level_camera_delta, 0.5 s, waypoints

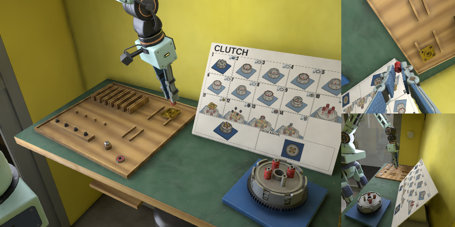R -24 439 784, 20 97 16, -60 0 80, 16. Base. Camera 610, -3 54 84, 100 6 0

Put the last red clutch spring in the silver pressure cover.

R626495353499534500494 B500500500
